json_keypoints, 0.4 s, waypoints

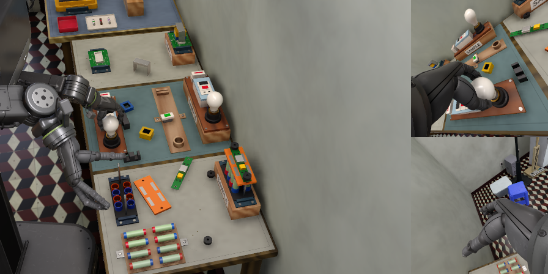R 425 -431 529, 92 0 -39, -19 -88 -44, 81, tips 13 -10 103, 18 89 104, 3 90 105, -11 90 102, -24 88 86. L 314 160 103, -1 0 -100, -81 -58 0, 47, tips 13 -9 105, 20 -68 105, 5 -68 105, -8 -34 52, -17 -33 47. Base. Camera 565 -1099 1339, 3 70 -71, 100 2 6
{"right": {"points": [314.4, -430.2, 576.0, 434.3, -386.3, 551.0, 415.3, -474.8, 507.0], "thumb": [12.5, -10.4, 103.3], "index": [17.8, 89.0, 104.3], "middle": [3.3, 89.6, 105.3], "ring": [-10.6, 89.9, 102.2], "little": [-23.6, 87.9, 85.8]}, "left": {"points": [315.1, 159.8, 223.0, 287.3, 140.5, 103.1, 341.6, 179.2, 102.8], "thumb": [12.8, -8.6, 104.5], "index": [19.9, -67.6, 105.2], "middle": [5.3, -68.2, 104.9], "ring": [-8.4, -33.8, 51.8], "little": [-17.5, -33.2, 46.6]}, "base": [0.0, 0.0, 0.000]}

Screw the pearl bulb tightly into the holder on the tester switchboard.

{"right": {"points": [313.4, -429.6, 576.2, 433.3, -385.7, 551.2, 414.4, -474.2, 507.4]}, "left": {"points": [315.0, 159.8, 224.5, 289.9, 166.6, 104.6, 339.7, 152.9, 104.5], "thumb": [13.7, -32.6, 100.5], "index": [18.8, -55.2, 103.4], "middle": [5.3, -55.8, 102.0], "ring": [-8.3, -33.7, 48.8], "little": [-17.7, -34.0, 43.6]}, "base": [0.1, -0.4, -0.001]}
